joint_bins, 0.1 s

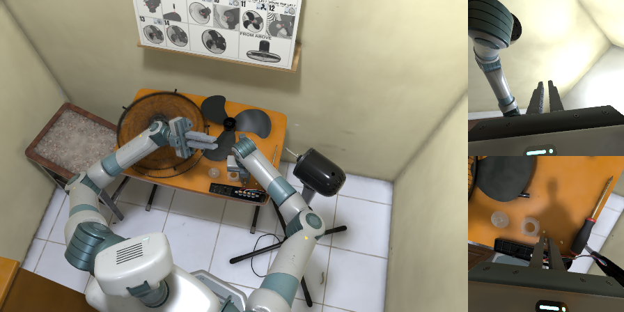R joints 61 4 -75 77 -121 94 42, 605 63 687, 0 0 -100, 43 -90 0, 11. L joints 25 42 -26 109 -15 52 -149, 523 133 1075, 0 -87 50, 50 43 75, 13. Torso joints 627. Base. Camera 29 -257 2259, 37 23 -90, 48 -88 -3

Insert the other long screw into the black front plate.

127 128 128 127 127 127 127 22 128 128 128 128 128 128 128 26 128 128 128 128
